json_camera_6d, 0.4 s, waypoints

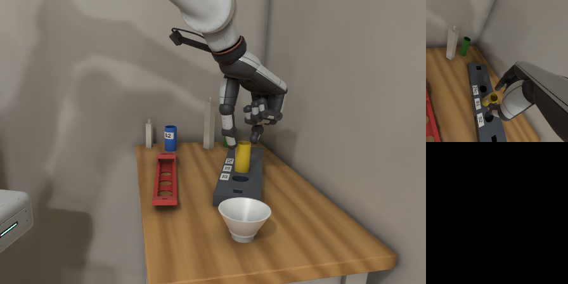R 68 -10 769, -4 96 29, 75 -16 65, 27, tips 22 33 176, 22 100 178, 9 61 104, -14 57 90, -31 57 81. Camera 313, 4 -96 -29
{"arm": {"position": [0.068, -0.010, 0.769], "rotation": [-0.664, -0.244, 0.707, 0.747, -0.161, 0.645], "gripper": 0.027, "thumb": [0.022, 0.033, 0.176], "index": [0.022, 0.100, 0.178], "middle": [0.009, 0.061, 0.104], "ring": [-0.014, 0.057, 0.090], "little": [-0.031, 0.057, 0.081]}}

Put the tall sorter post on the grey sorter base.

{"arm": {"position": [0.057, -0.089, 0.787], "rotation": [-0.674, -0.242, 0.698, 0.738, -0.165, 0.655], "gripper": 0.020, "thumb": [0.022, 0.039, 0.175], "index": [0.022, 0.094, 0.177], "middle": [0.009, 0.062, 0.103], "ring": [-0.014, 0.058, 0.091], "little": [-0.029, 0.056, 0.083]}}
